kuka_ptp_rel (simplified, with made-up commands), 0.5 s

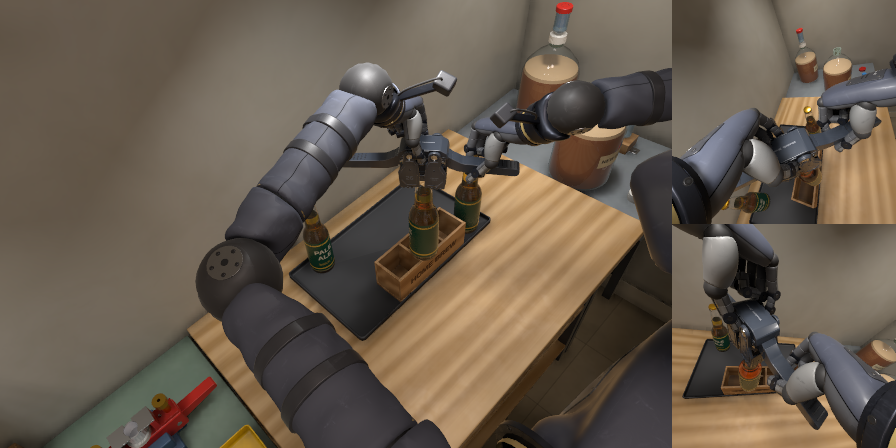R joints 93 61 -91 125 56 -64 90, 527 -174 338, 10 35 -93, 98 -19 3, 0, tips 25 32 123, 18 47 120, 6 45 58, -10 43 55, -22 42 51. L joints 93 13 -82 76 89 -60 27, 583 -107 390, -17 -19 -97, -74 68 0, 22, tips 16 -21 124, 16 -70 125, 6 -45 63, -10 -41 57, -22 -41 52. Torso joints 741. Camera 50 289 944, 63 -25 -74, -49 -86 -13

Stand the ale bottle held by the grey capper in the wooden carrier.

R: PTP_REL {A1 -0.03, A2 -2.47, A3 0.48, A4 -5.13, A5 4.95, A6 5.10, A7 -9.14}
L: PTP_REL {A1 2.20, A2 3.17, A3 -2.13, A4 3.44, A5 -2.55, A6 0.01, A7 8.36}
L: GRIP(6.4)
L: SET_ring({ring_x -0.5, ring_y -2.6, ring_z -2.0})
SET_torso({t1 -2.9})
